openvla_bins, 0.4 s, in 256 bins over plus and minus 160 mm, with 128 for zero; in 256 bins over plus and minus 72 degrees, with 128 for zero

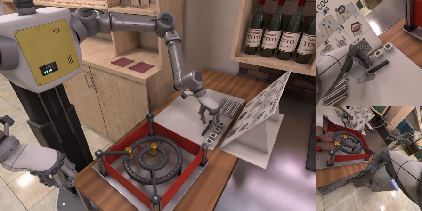R -269 204 525, 5 82 57, 100 -6 0, 32, tips 15 27 134, 26 76 135, 7 75 135, -11 43 71. L 246 86 960, 4 82 58, -80 -32 51, 21, tips 16 -32 134, 26 -70 135, 7 -70 135, -11 -43 71. Base. Camera 676, -5 -82 -58

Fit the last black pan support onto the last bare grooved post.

127 128 128 128 128 128 81 128 128 128 128 128 128 128 128 128 128 128 128 129 138 134 128 128 128 54 128 128 128 128 128 128 128 128 128 128 128 128 128 128 128
